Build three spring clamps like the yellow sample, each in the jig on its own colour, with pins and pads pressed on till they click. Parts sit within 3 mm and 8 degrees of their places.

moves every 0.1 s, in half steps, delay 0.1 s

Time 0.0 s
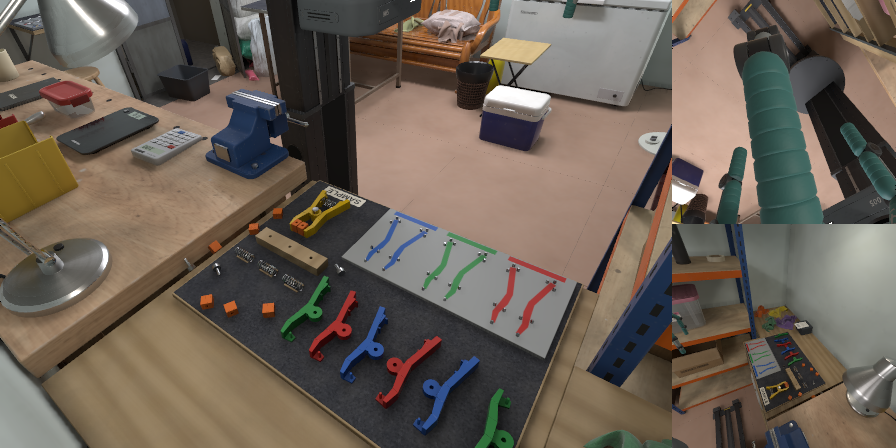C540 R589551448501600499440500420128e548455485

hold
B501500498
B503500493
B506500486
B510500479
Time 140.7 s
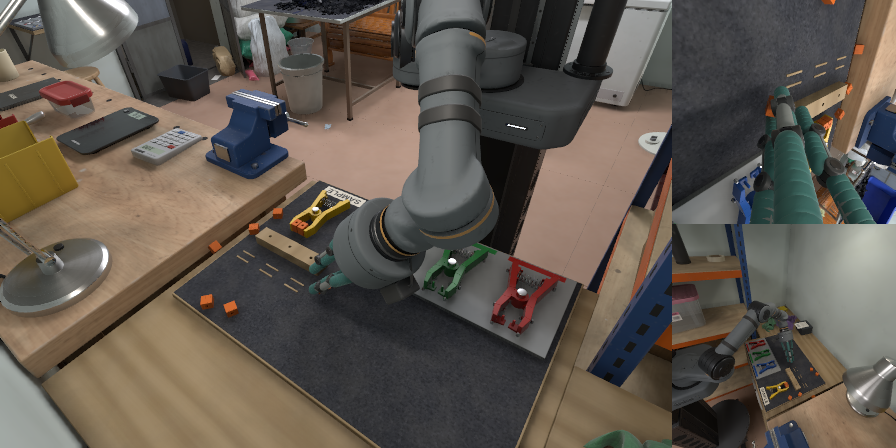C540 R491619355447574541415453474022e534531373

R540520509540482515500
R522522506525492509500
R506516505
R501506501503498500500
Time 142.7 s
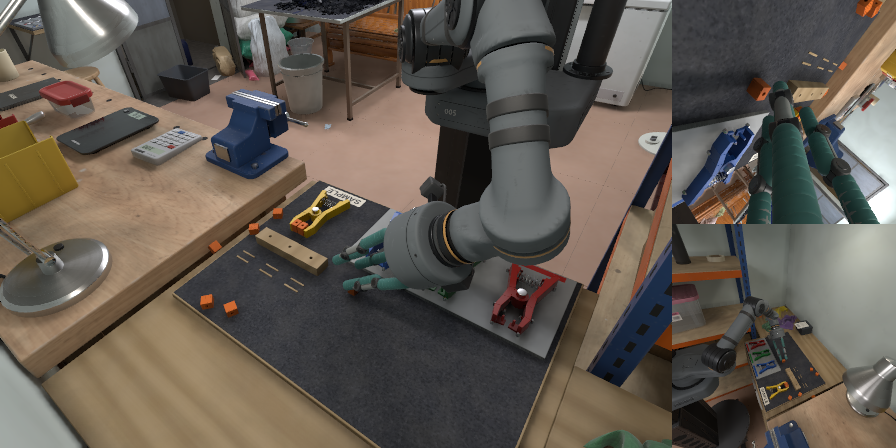C540 R501616357444572542427482434033e542526371

R507498495488446430500
R505504497484444434500
R505512497480446442500
R504518496478452453500
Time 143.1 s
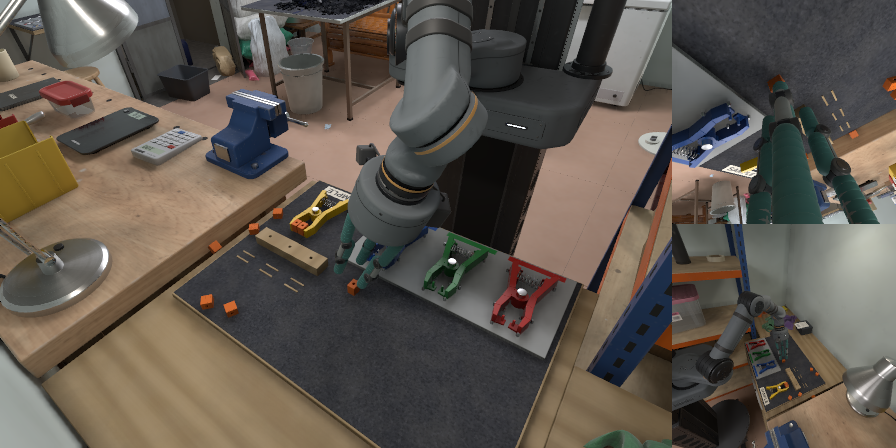C540 R502616356475595518457506410033e528512390

R501522496481464467500
R500522497487476478500
R501516499492488488500
R500506500
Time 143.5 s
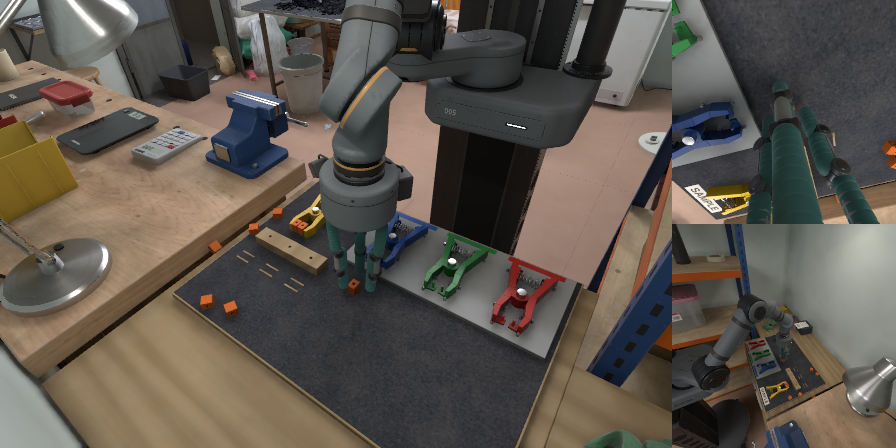C540 R503620355498600501485501401033e519510399

hold
hold
R499510499500502500500
R499518499500504500500
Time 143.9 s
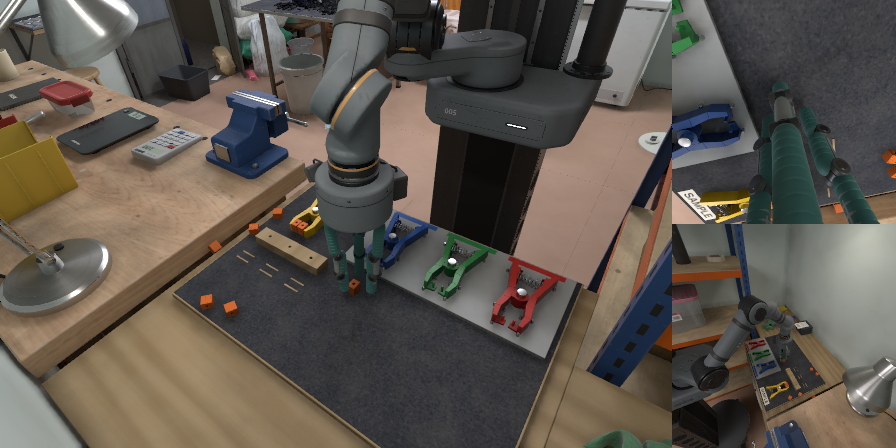C540 R503620355499600499487499401033e518510400

R500516500
R500510500
R500506500
R500504500
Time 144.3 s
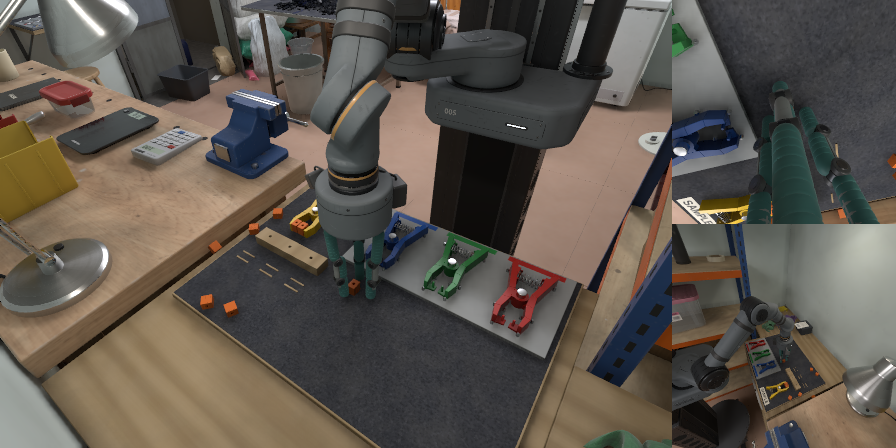C540 R503624355499600499485499401033e518512398

hold
R500502500
R500500500500500500476
R500500500
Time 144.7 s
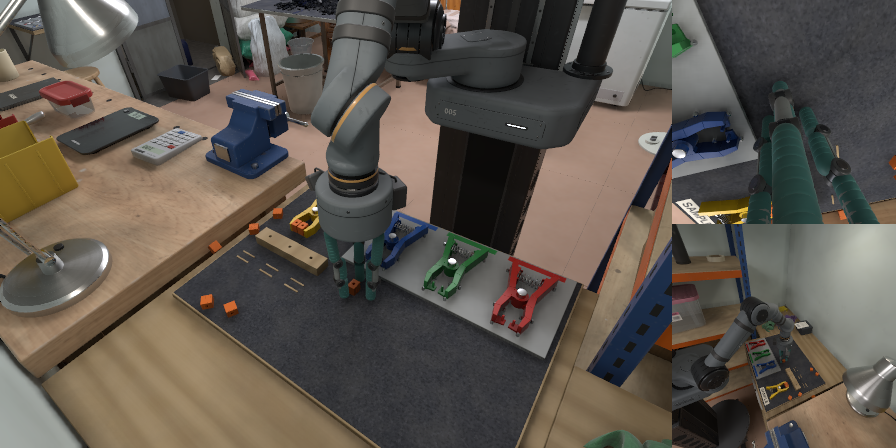C540 R503624355499600499485499401033e517512398

hold
hold
hold
hold
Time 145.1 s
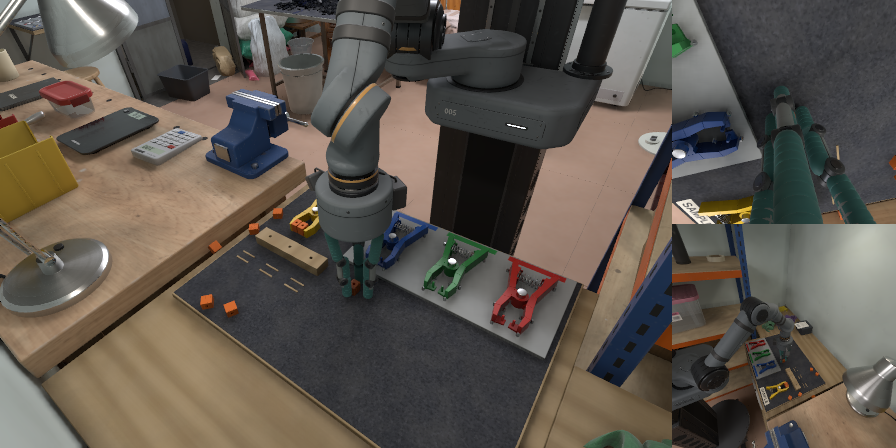C540 R503624355499600499485499401022e517512398

hold
hold
hold
hold
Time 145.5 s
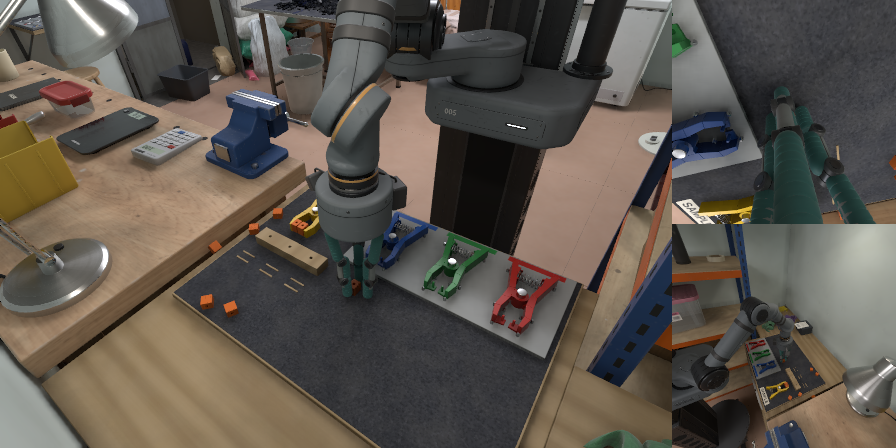C540 R503624355499600499485499401021e517512398

R500488500
R503474503
R515470516
R529472531
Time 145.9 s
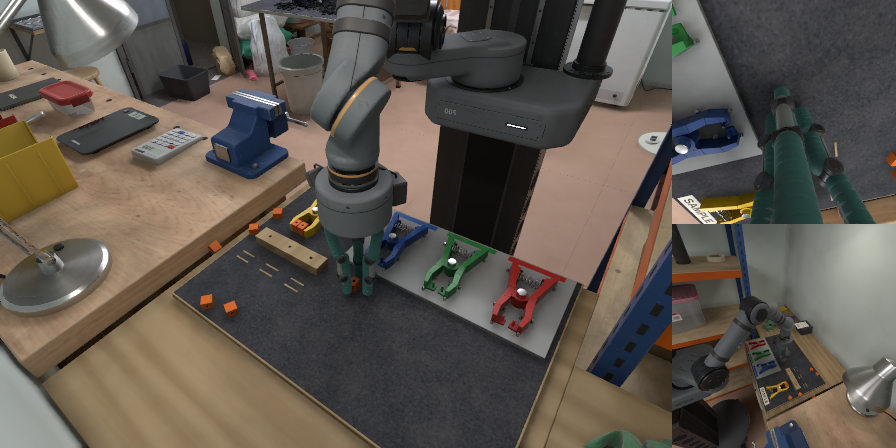C540 R503621356499600499485499401021e519509401

R541474544
R548478551501498499500
R541492542
R529504528
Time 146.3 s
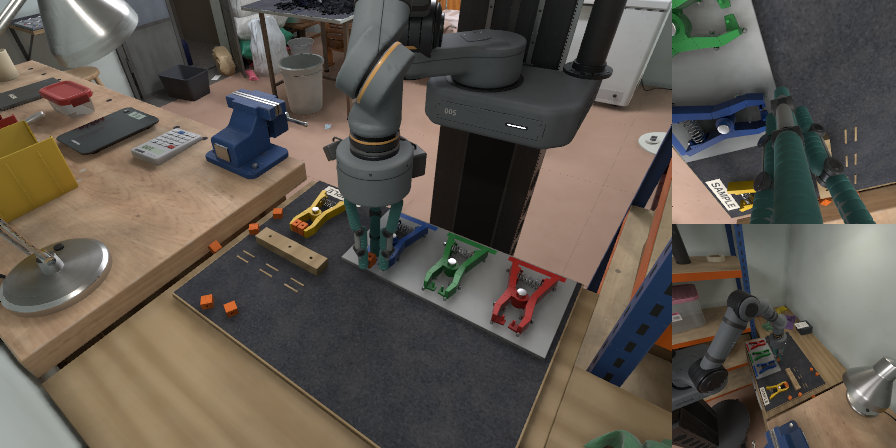C540 R512616365499600499486499401021e524503409

R514508515
hold
hold
hold
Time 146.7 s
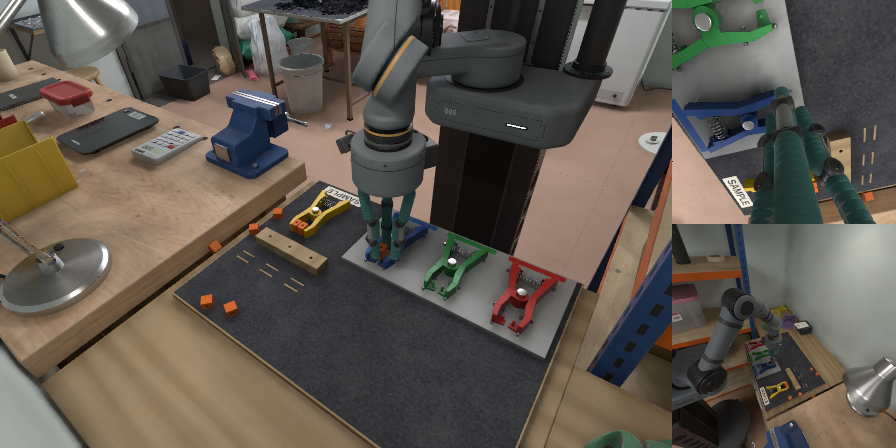C540 R515617368500600499486499401021e525502410

hold
R500502500
R500506500500502503500
R500508500
R500508500500500500500
R500508500
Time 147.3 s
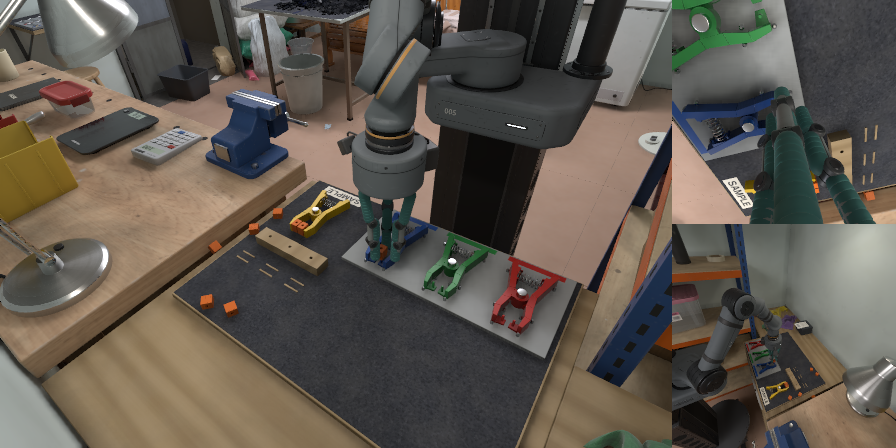C540 R515618368499600500485499401021e525503409

R499508499
R500508500
R500508500
R500508500
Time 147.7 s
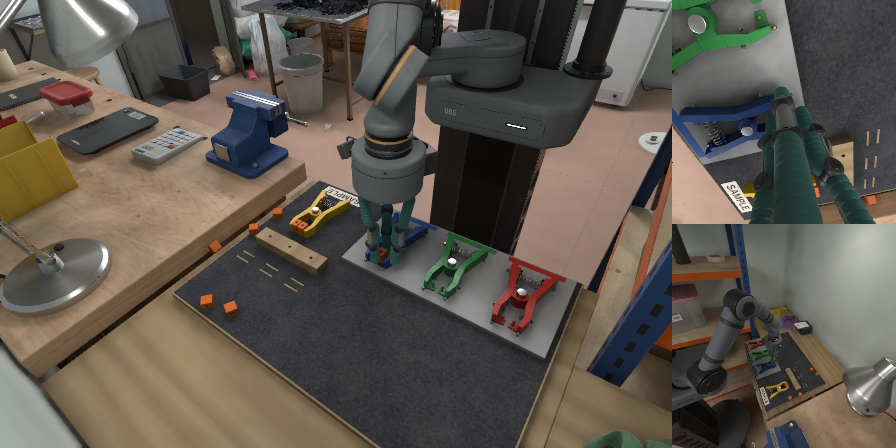C540 R515620368499600499485499401021e524504408

R500508500
hold
R500502500
hold
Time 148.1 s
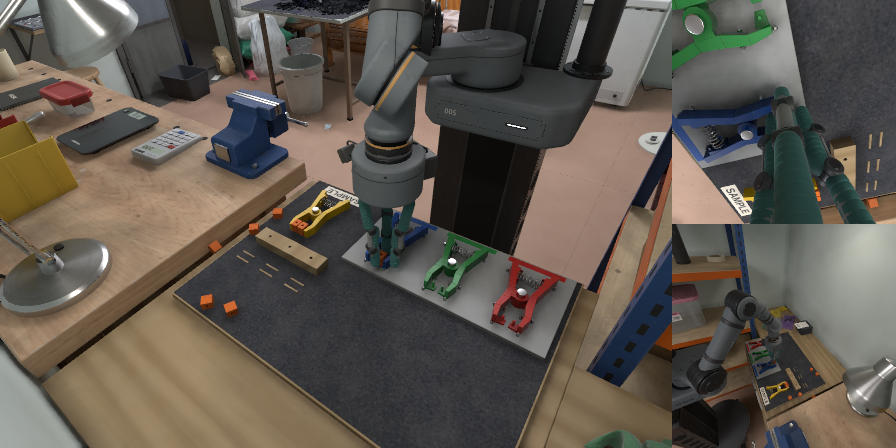C540 R515621368499600499485499401021e524504407

hold
R500504500
R500510500
R500512500
R500516500
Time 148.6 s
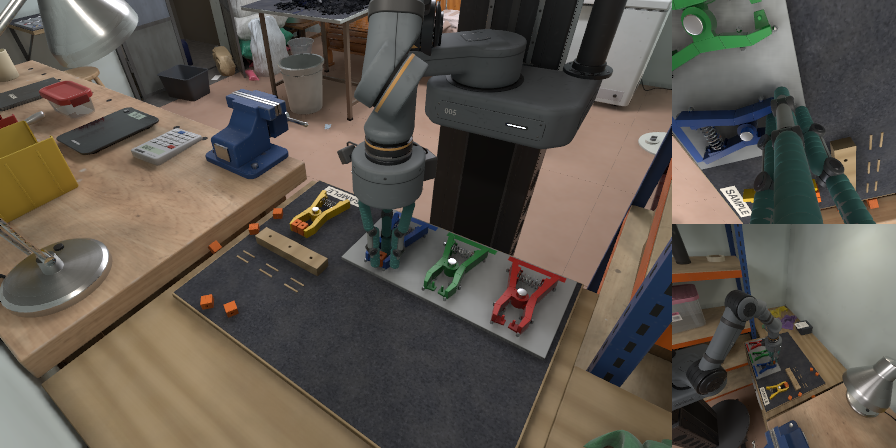C540 R515622368499600499485499401021e524505407

hold
hold
R500522500
R500526500
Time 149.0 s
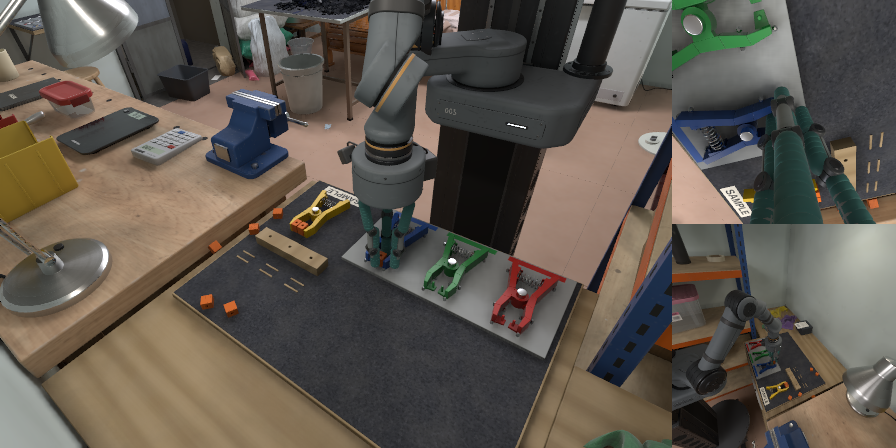C540 R515622368499600499485499401021e524505407

R500528500
hold
hold
R500514500
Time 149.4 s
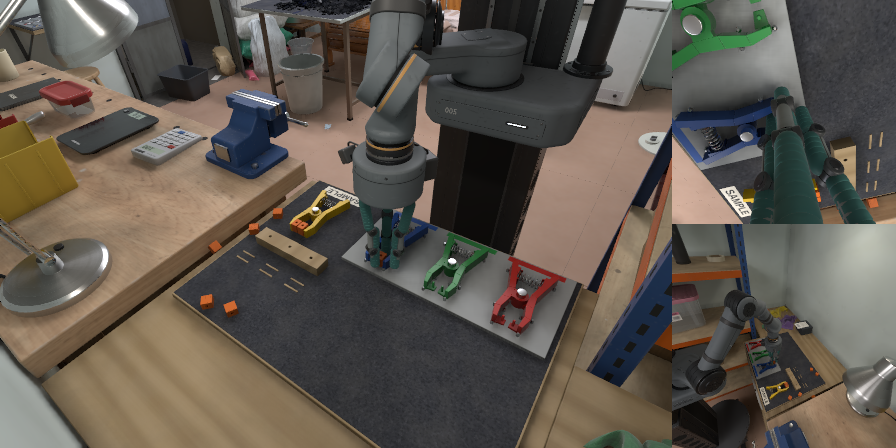C540 R515622368498600499485499401021e524505406

R501504499
R501500499
hold
hold
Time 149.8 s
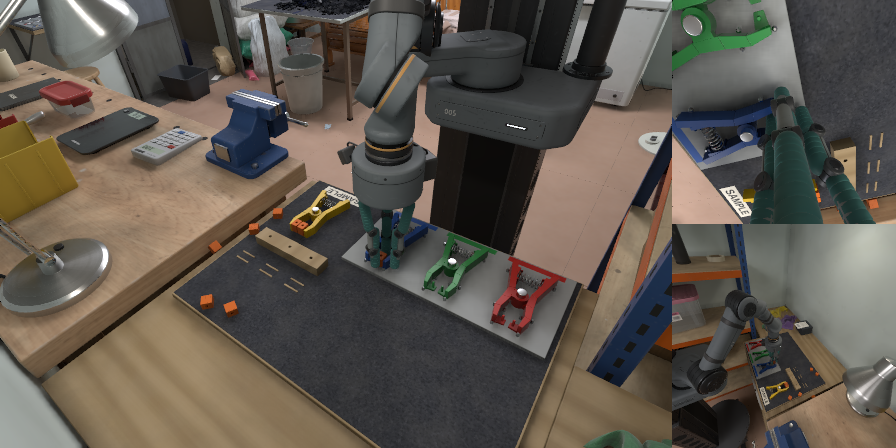C540 R515622368499600500485499401021e524505407

hold
R500490500
R500478500
R500468500
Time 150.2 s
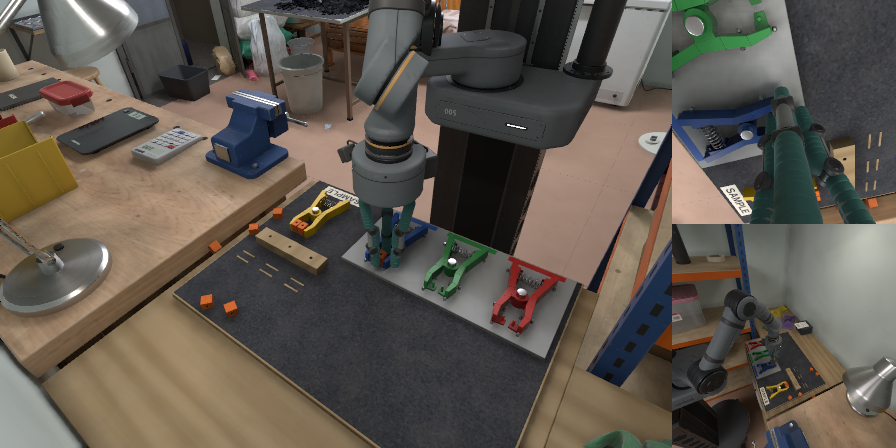C540 R515620368499600499485499401021e524504407

R500466500501504501500
R500478497500524508500e513494512
R500492494499548516500
R498498490497570524500
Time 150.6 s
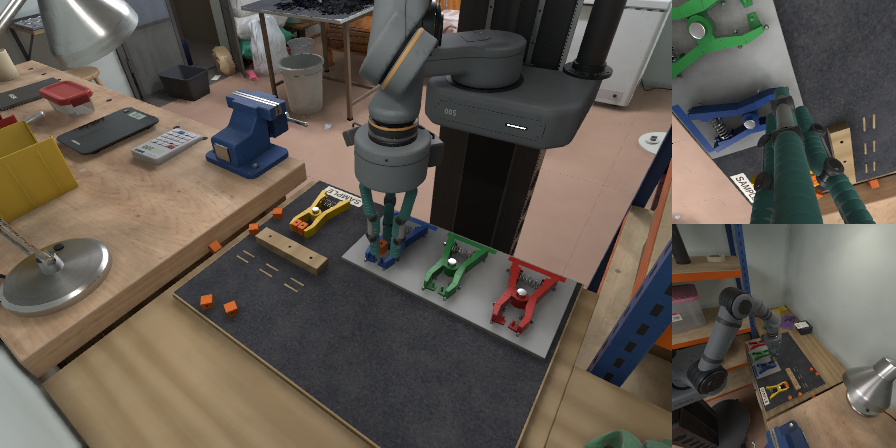C540 R515614367493600500467498406021e527502410

R496498483493580529500
R496500478489584530500
R497502476485586532500
R494504476478588534500
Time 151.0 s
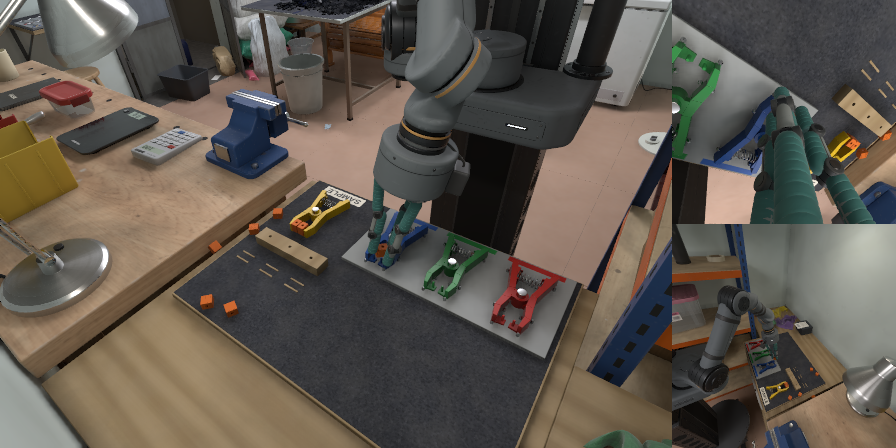C540 R514614363473596503421480443021e535504404

R494504473472586534500
R494506473467584534500e534540471
R494506473464580535500
R493508475460578536500
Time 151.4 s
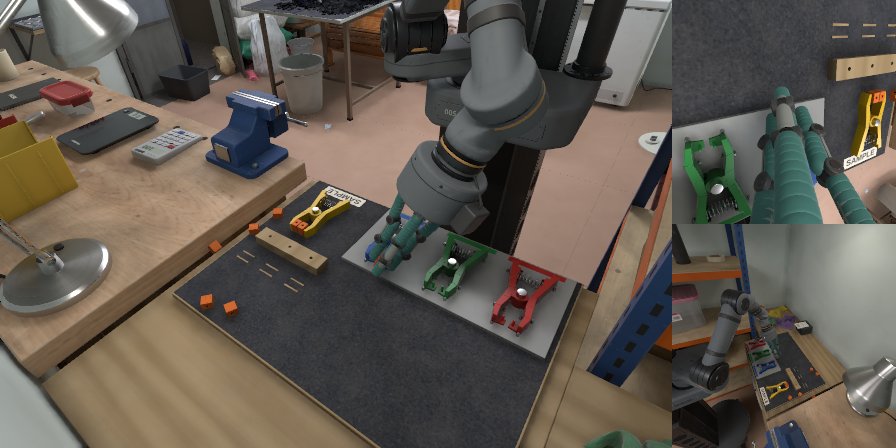C540 R513615358455589506411455498021e541509398

R494510473455576535500
R494512473451572537500
R494514476448568537500
R495516479447562536500
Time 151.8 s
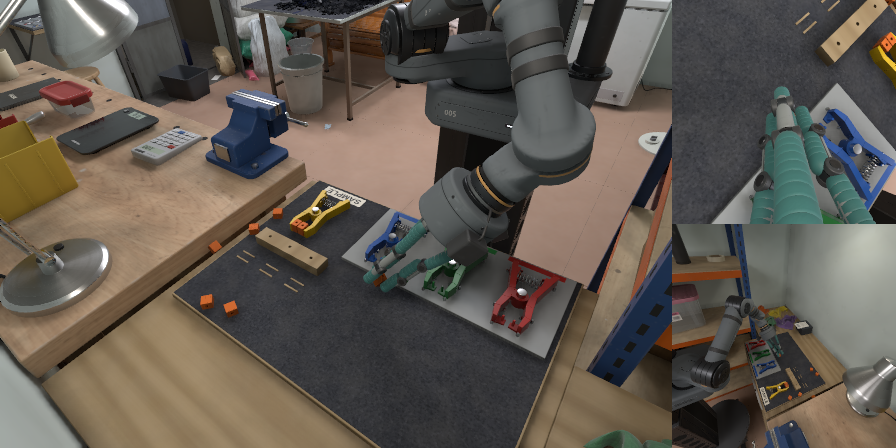C540 R512617352436576509442445560021e548520390

R496518483451550531500e529562480
R497524489463534523500
R497526495478520513500
R500518497490508505500
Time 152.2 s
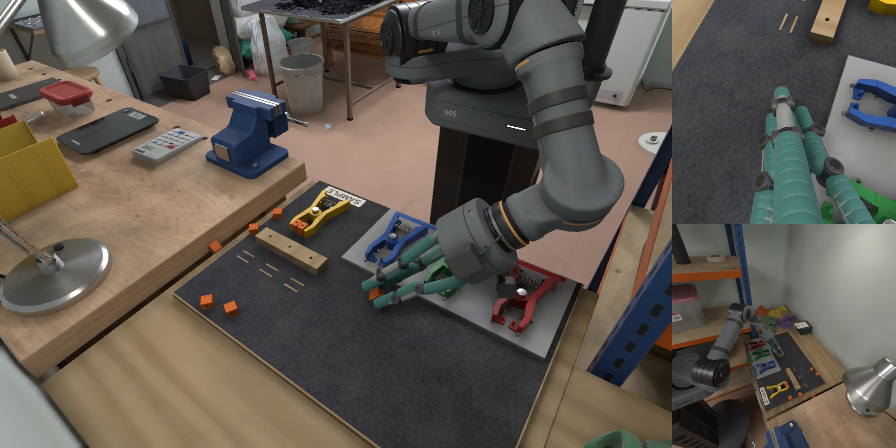C540 R511622349425565510477460589021e554534384

hold
hold
hold
R500500500500500500510
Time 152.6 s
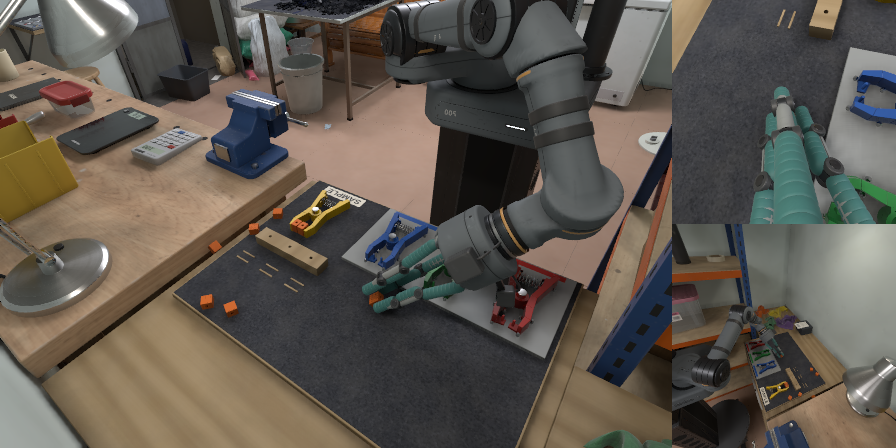C540 R511623349424564510480462590021e555536383

R500500500500500500509
hold
hold
hold
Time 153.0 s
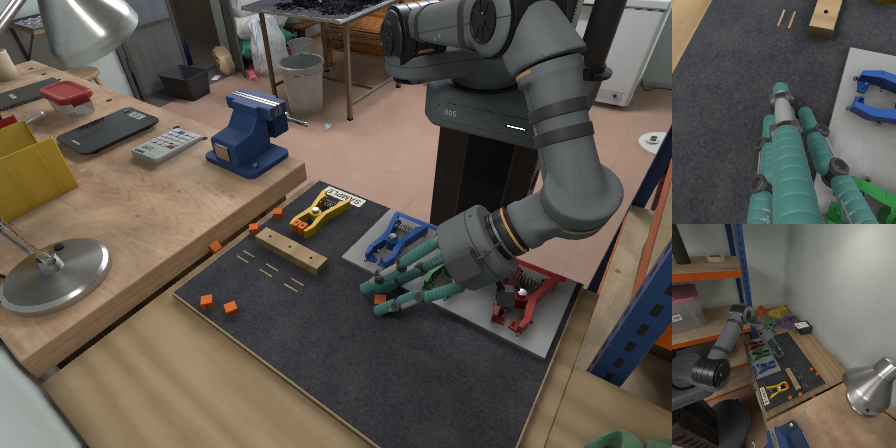C540 R511623349424564510480462590030e555536383

hold
R500488500
R500472500
R500462500
R500462500503498497500
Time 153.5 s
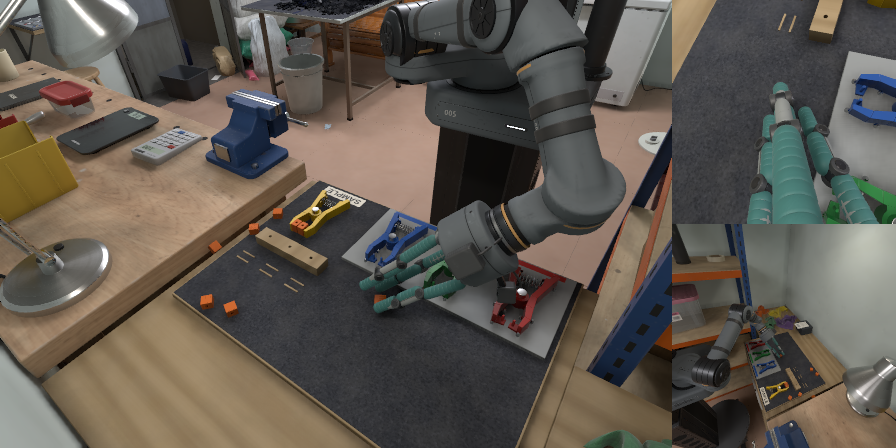C540 R511620349424565510479462590030e555534384

R499476499515486489500
R499490499530470478503
R497496500541456469500
R497498500545446465500
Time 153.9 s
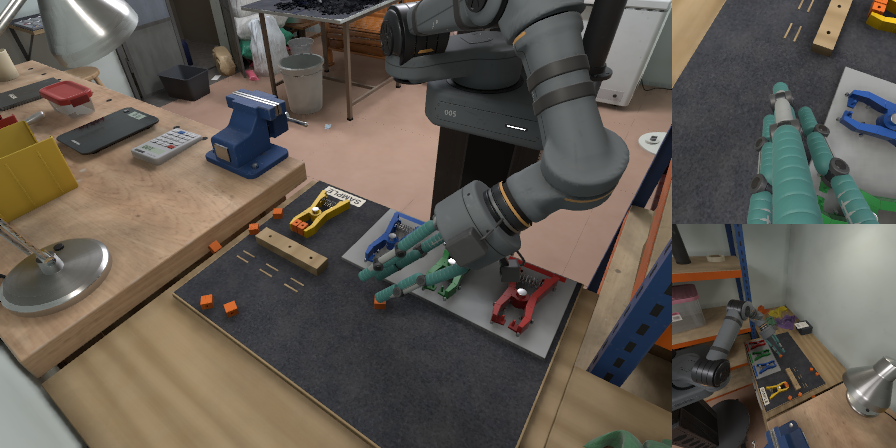C540 R511615349429570509466455583031e552527387

R499498499545440462500
R500498497542434459500
R500500497537432461500
R499500499533428463500
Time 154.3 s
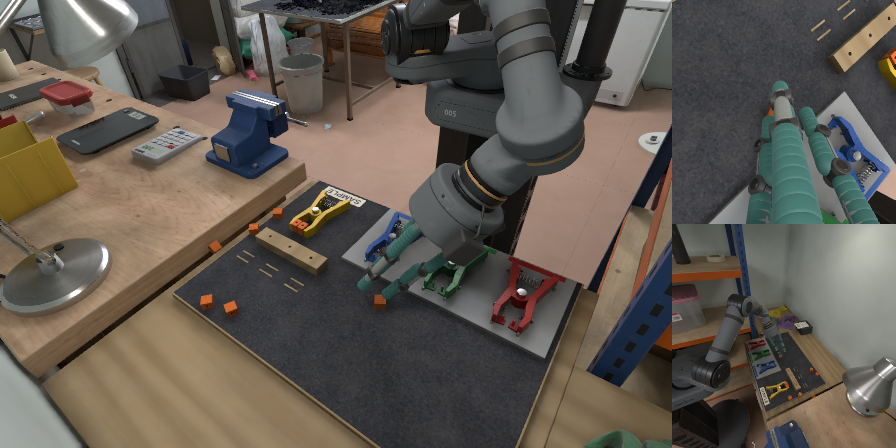C540 R511614349447585506424450540033e543517391

R499500499529426462500
R499500499525424463500
R499500499519422464500
R500502500515422465500
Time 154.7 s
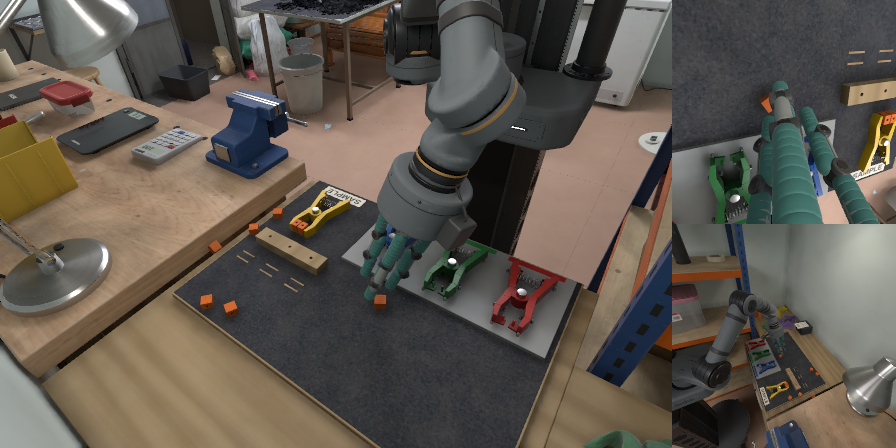C540 R510614348470595503406471482033e534511394

R499502499510426468500e458500511
R499504499504432471500
R500504500502448477500
R500504500501464484500
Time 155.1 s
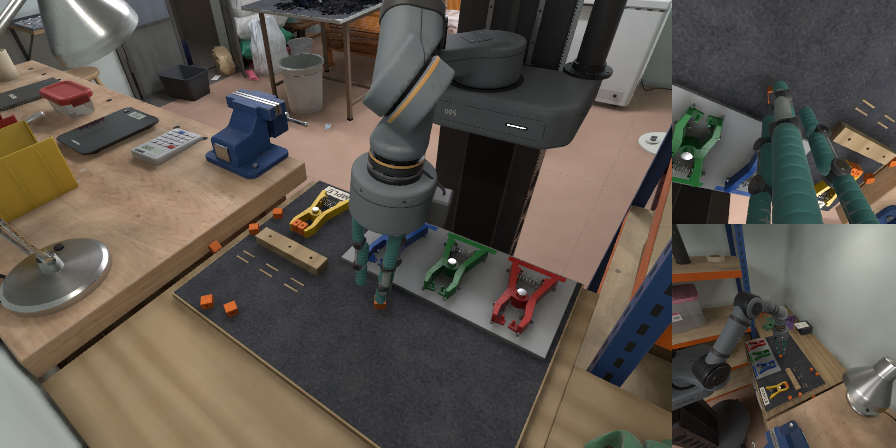C540 R510615348492600500426494433033e525510396

R501502499500480492500
hold
R499500501
hold
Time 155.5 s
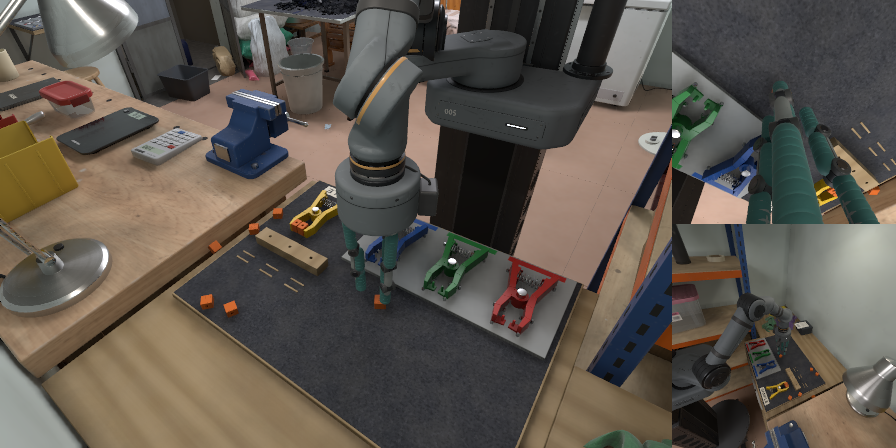C540 R510615348500600499439499421033e522510397

hold
hold
R496512504500496500500
R491524508500492500500
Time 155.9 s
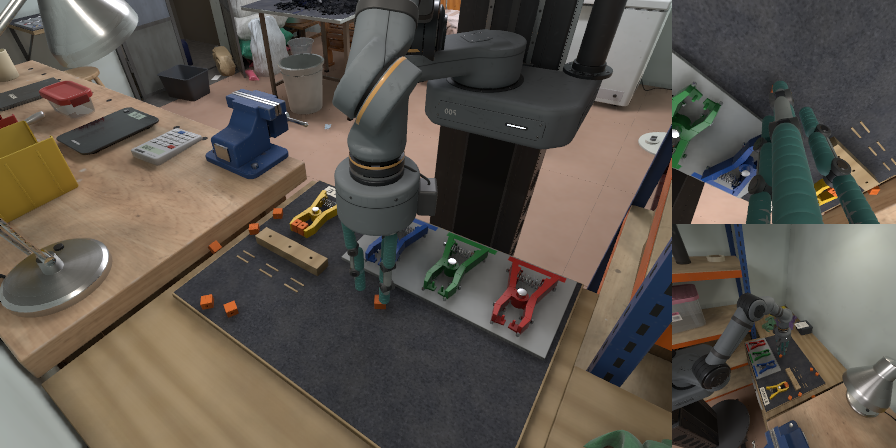C540 R510616348500600499440499420033e522511397

R492530506
R497532500
R500530500
R500524500
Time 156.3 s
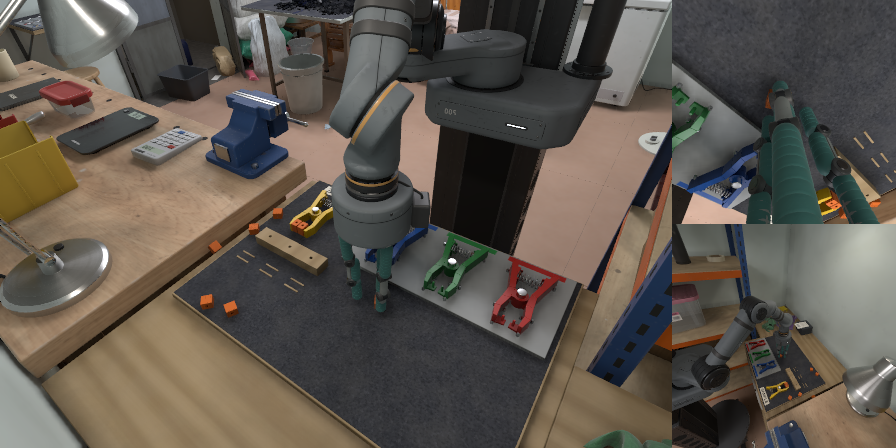C540 R508622349500600500441500419033e521513395

R499516501
R500508500
hold
hold
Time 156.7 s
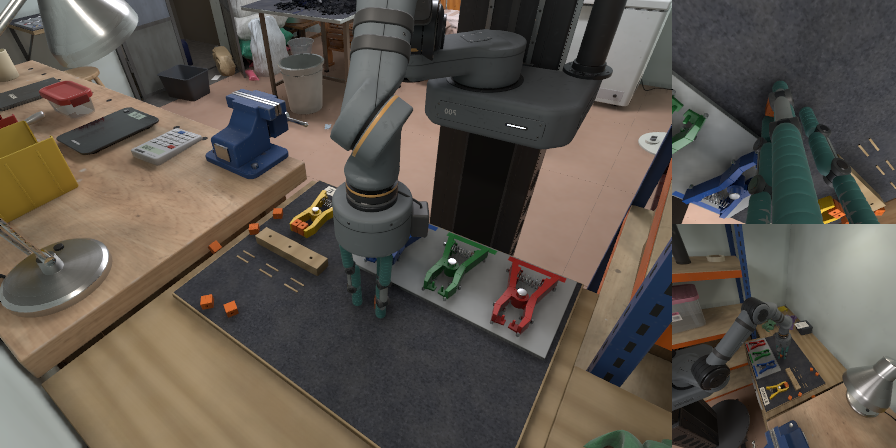C540 R508625349500600499441499419033e520515394

R500500500500500500476
hold
hold
hold
hold
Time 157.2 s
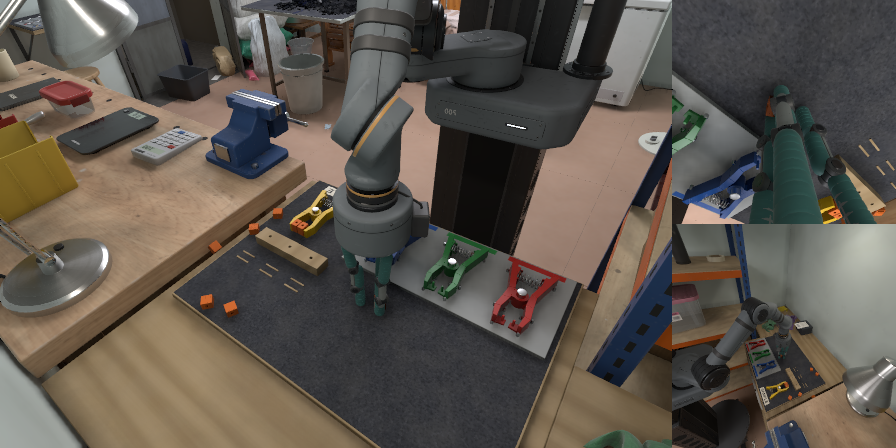C540 R508625349500600499441499419023e520515394

hold
hold
hold
hold
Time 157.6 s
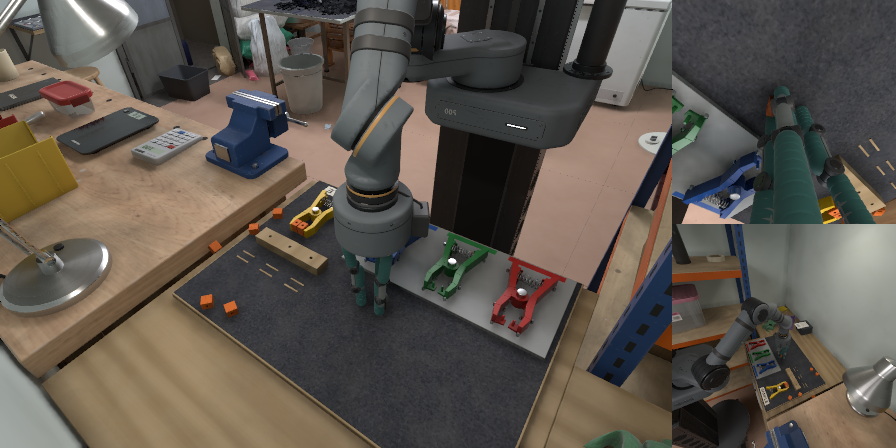C540 R509625349500600499441499419022e520515394

hold
R500486500
R500474500500500503500
R501478501502500518500
